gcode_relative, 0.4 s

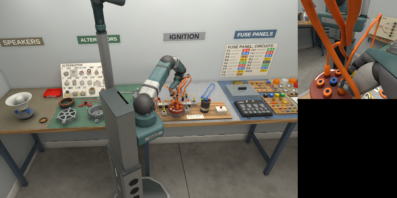R 447 213 999, -11 -58 -81, -99 2 12, 0, tips 16 37 123, 16 57 125, 6 44 69. Base. Camera -346 -784 1895, 40 71 -58, 87 -50 -2

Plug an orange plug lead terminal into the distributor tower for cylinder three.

G91 G1 X2.6 Y1.2 Z-9.6
M100 (thumb) 0.3 5.2 -5.0
M100 (index) 1.1 -4.8 -5.0
M100 (middle) 0.1 0.2 -4.1
